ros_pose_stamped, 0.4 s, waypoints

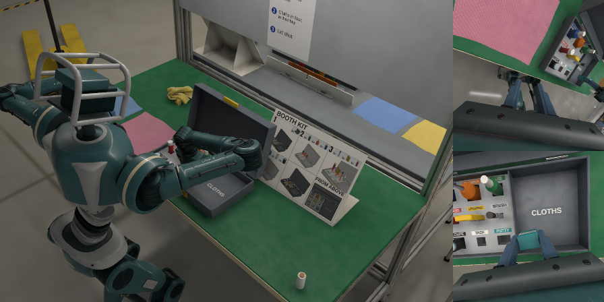R 383 -98 916, 27 1 -96, 0 -100 -1, 39. L 342 337 984, 7 -46 -88, 14 -87 47, 30. Base. Camera -535 -973 2094, 60 47 -65, 63 -78 1
right_pose: {position: {x: 0.3833, y: -0.0983, z: 0.9162}, orientation: {x: -0.991, y: -0.001, z: -0.134, w: 0.004}}
right_gripper: {position: 0.0393}
left_pose: {position: {x: 0.3417, y: 0.3370, z: 0.9840}, orientation: {x: 0.967, y: 0.078, z: 0.017, w: 0.241}}
left_gripper: {position: 0.0302}
base: {forward: 0.0000, left: 0.0000, turn_left: 0.000}

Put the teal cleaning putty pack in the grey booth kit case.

right_pose: {position: {x: 0.3767, y: -0.0218, z: 0.9072}, orientation: {x: -0.989, y: 0.062, z: -0.134, w: -0.006}}
right_gripper: {position: 0.0358}
left_pose: {position: {x: 0.3416, y: 0.3371, z: 0.9839}, orientation: {x: 0.967, y: 0.078, z: 0.017, w: 0.242}}
base: {forward: -0.0001, left: -0.0001, turn_left: 0.000}
